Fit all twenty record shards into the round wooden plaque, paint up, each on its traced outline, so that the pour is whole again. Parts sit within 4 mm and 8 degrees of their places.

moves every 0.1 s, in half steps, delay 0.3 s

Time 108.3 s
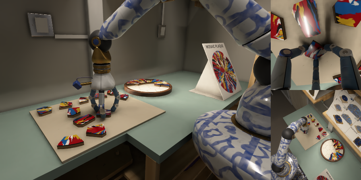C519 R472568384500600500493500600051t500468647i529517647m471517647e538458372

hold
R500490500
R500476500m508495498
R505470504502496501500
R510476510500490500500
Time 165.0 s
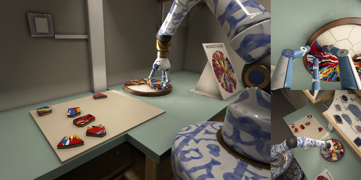C519 R534563451499600499444500583039t500473646i525514647m475514646e553458384

hold
Rt500503499i496498499m503498499
Rt500501500i499500500m501500500
Rt500499500i501500500m499500500
Rt500498500i502501500m499501500
Rt500498500i502501500m498501500
Rt500497500i502501500m498501500
Rt500496500i502501500m497502500
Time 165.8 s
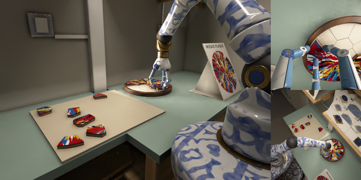C519 R534563452499600499444500583042t500472647i526515647m474515646e553458384

Rt500496500m498501500
hold
hold
R500492500
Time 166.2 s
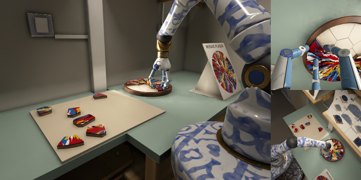C519 R534563452499600499444500583048t500468647i528516647m472516646e553458384

R500476500
R501474498
hold
R500498500
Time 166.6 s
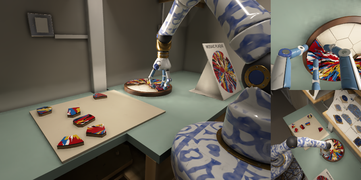C519 R534561452499600499444500583050t500467647i528516647m471516646e554457384

hold
hold
R487490480500504500500t500496500i504502500m496502500
R473480457500510500500
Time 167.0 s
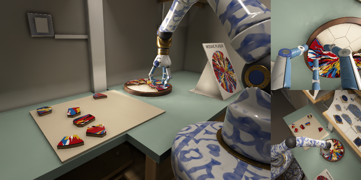C519 R534559452499600499444500583050t500467647i528516647m471516646e554457383

R456478432500518500500m497502500
R446482416500524500500
R439490406498526499500
R435496400498526499500
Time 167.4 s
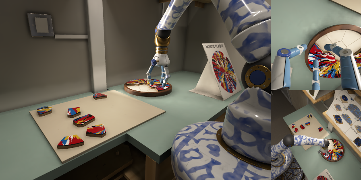C519 R528555443499600500451499587058t500463647i532518647m468518647e552452376

R435500398498526499500
R435500398498526499500
R435498398497528500500
R436498399499528502500
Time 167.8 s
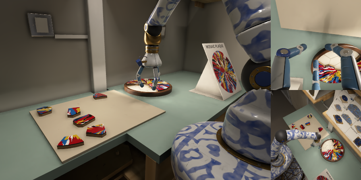C519 R514554421499600500470500595058t500463647i532518647m468519647e548445362

R435500400500526500500
R433500399498526499500
R435500398497528500500
R436500399499528502500
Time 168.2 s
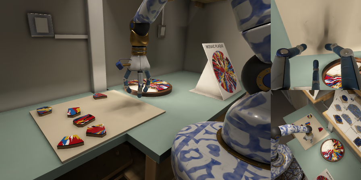C519 R500554398500600501490499600058t500463647i532518647m468519647e545442351

R433500399499528502500
R433504399498526499500
R439516406500524500500
R445528413499524502500
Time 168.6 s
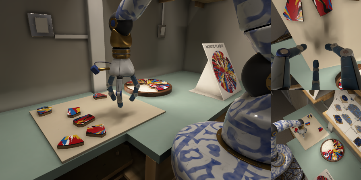C519 R485554375500600500512500599058t500463647i532518647m468519647e541441343

R458538433499518502500
R471540455499512502500
R484526478499506502500
hold
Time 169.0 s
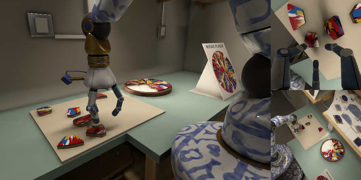C519 R473560356501600501529499596058t500463647i532518647m468519647e533444337

hold
hold
R504502505
R505506506499502502500
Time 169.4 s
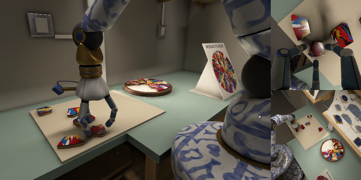C519 R471563353500600500531500595058t500463647i532518647m468519647e530446336

R504508505
R502512501
R500514500
R500514500
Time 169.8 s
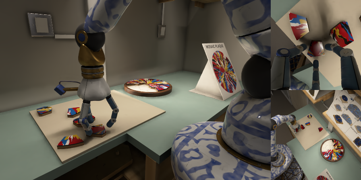C519 R472565354499600500532501595058t500463647i532518647m468519647e530446337

hold
hold
hold
R500500500t500506500i495497500m504498500
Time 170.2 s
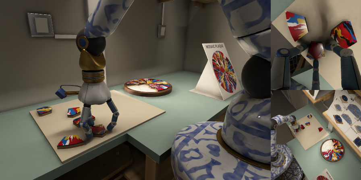C519 R472567354499600500532501595058t500463647i532518647m468519647e528447338

hold
R500502500t500506500i495497500m504498500
Rt500506500i495497500m504497500
Rt500506500i498499500m504497500
Rt500500499i499500499m504498500
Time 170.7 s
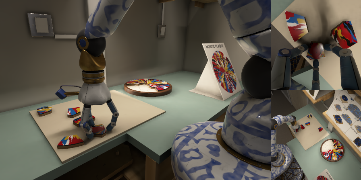C519 R472567354499600500532501595050t500468647i529516647m471517647e528447338

Rt500503498i495497498m502499499
Rt500507498i491494497m506496498
Rt500508498i491494497m507496497
hold
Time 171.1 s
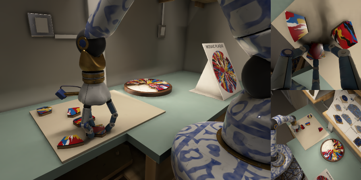C519 R472568354499600500532501595046t500469647i528516647m473516647e528447338

R500490500
R500476500
R502470507
R506474515
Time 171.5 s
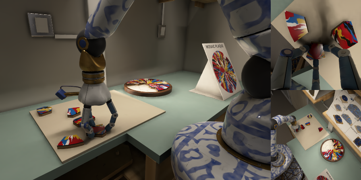C519 R472567354499600500532501595044t500470647i526516647m474515646e528447337

R512478534500498500500
R521478559500496497500
R527480583500496497500
R535486602500496500500
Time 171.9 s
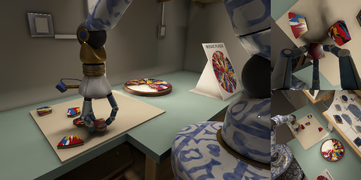C519 R473562357499600500532501595044t500470647i526516647m474515646e532445338

R539492610500494500500
R540496613500494500500
R538500612502494501500
R540500613503494500500
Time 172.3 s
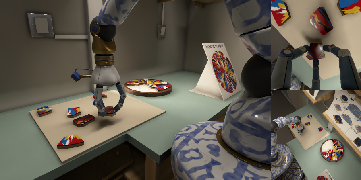C519 R479558376500600499528501596044t500470647i526516647m474515646e535444346

R540500613501496498500
R540500613500496500500
R540500613502494501500
R540500613503494500500i493493497
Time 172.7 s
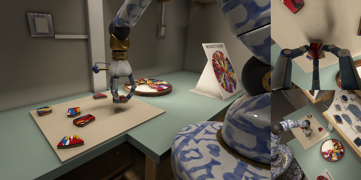C519 R488558402500600499524501597044t500470647i526516647m474515646e536448357

R538500612503494500500
R538500612502494501500
R540500613502494501500
R540500613503494500500
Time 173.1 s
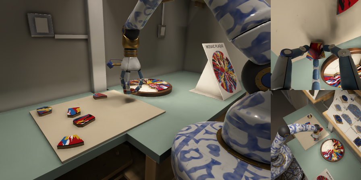C519 R497558427500600499520501598044t500470647i527515647m474515646e536455371

R538502609503496500500
R534506601502496501500
R530508586502496501500
R523510563
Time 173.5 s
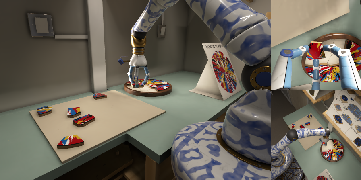C519 R505558452500600499515501599044t500470647i527515647m474516646e538467386

R512508537503498500500
R504504515
hold
Ri492494498m505495498
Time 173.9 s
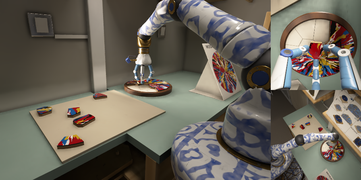C519 R511560469500600499513501599044t500470647i527515647m474516646e540479396

hold
hold
hold
R497498500
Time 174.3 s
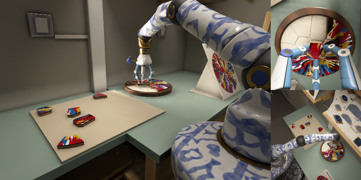C519 R512560470500600500512500599044t500470647i527515647m474515646e540479396

hold
hold
hold
R502506497498500503500
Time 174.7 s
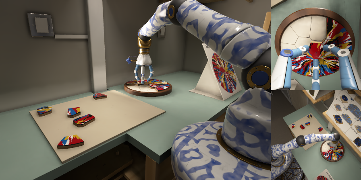C519 R511560470500600500512500599044t500470647i527515647m474515646e540479396

R502510497498500506500
R501510498
R501508498
R502504501
R504500505
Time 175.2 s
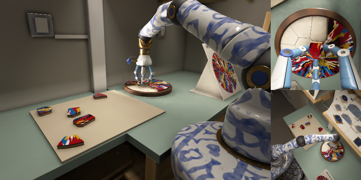C519 R511562470497600499512501599044t500470647i527515647m474515646e541479396

R507500508
R507500508
hold
hold
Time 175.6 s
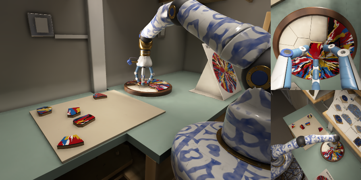C519 R512563470497600499512501599044t500470647i527515647m474515646e542480397

hold
Rt500504499i496497499m503498499
Rt500501500i499500500m501500500
R498500499t500499500i501500500m499500500
Rt500498500i502501500m498501500
Rt500498500m498501500
Rt500497500i502501500m497501500
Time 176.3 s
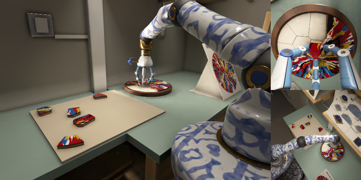C519 R512563471497600499512501599046t500470647i527516648m473516646e542481397

Rt500496499i504502499m497502500
Ri503501499m498501500
Rm499501500
hold
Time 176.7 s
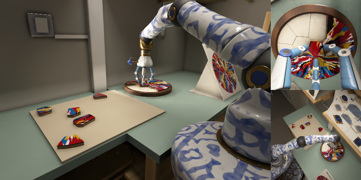C519 R512563471497600499512501599051t500466647i529517647m470517646e542481397

R500490500
R500476500
R502474501
Ri499500500
